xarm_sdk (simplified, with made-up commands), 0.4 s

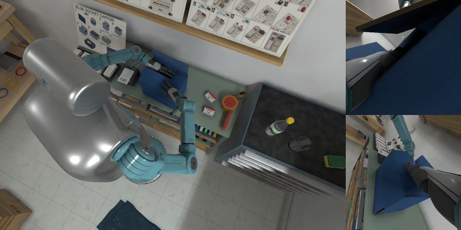R 393 -25 1034, 8 21 -97, 31 92 23, 32, tips 56 104 74, 27 143 97, 5 158 96. L 482 165 970, 16 -40 -90, -32 84 -43, 29, tips 55 -104 74, 27 -143 97, 4 -153 102. Base. Camera 59 -378 2072, 23 25 -94, 70 -71 -1
right.set_servo_cartesian([393.2, -25.5, 1034.4, 166.9, 0.5, 161.3])
right.set_gripper_position(282)
right.move_thumb(56.0, 103.9, 74.1)
right.move_index(26.8, 143.1, 97.1)
right.move_middle(4.8, 158.5, 95.7)
left.set_servo_cartesian([481.8, 165.0, 970.4, -154.8, 0.3, -158.9])
left.set_gripper_position(257)
left.move_thumb(55.0, -104.3, 74.3)
left.move_index(26.9, -143.4, 96.8)
left.move_middle(3.9, -153.2, 101.8)
base.move(0.0, 0.0, 0.0)

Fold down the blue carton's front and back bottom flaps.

right.set_servo_cartesian([402.5, -44.6, 1023.4, 167.8, 0.1, 160.2])
right.set_gripper_position(240)
right.move_thumb(56.1, 104.4, 74.3)
right.move_index(26.7, 143.3, 97.0)
right.move_middle(-5.2, 148.4, 107.1)
left.set_servo_cartesian([478.9, 162.8, 962.9, -153.9, 0.1, -158.6])
left.set_gripper_position(253)
left.move_thumb(54.8, -104.3, 74.3)
left.move_index(26.1, -143.7, 96.1)
left.move_middle(5.9, -151.2, 104.8)
